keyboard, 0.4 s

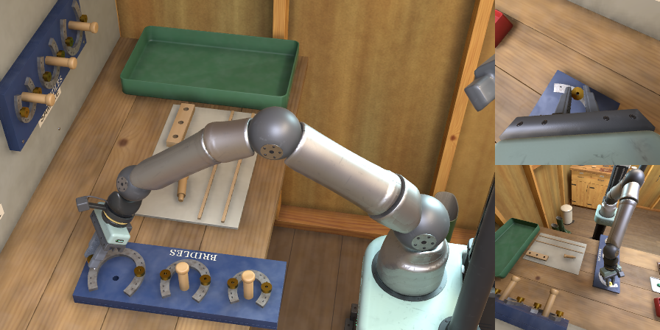R -354 1301 1065, -49 84 -22, -42 0 91, 22. Base. Camera 1373, 0 69 72, 100 0 0

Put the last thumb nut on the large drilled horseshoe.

> f11 x22
